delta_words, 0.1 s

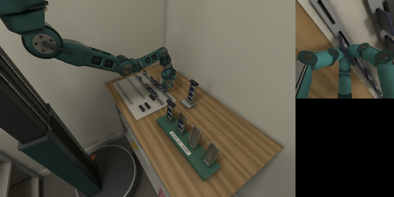R 94 631 773, -13 99 3, -86 -13 49, 2, tips 0 -8 151, 12 7 152, -6 3 152. Base. Camera 1551, -3 69 72, 100 5 0

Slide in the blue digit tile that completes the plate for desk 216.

R right 2 up 44 near 22 tipnear 1 close 2t500509496i486492492m512492491 B500500500
